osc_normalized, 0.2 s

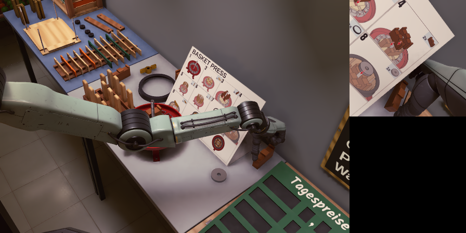R 887 5 80, 9 -15 -98, 87 50 0, 71, tips 19 -5 149, 19 117 150, 8 52 89, -13 48 79. Base. Camera 371 -740 1103, 17 68 -72, 97 -23 0

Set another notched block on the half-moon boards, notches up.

[-0.002, -0.004, -0.054, 0.000, 0.000, 0.000, -0.22, 0.000, 0.000, 0.000, 0.000, 0.000, 0.000, 0.000, 0.000, 0.000, 0.000, 0.000, 0.000, 0.000, 0.000, 0.000]
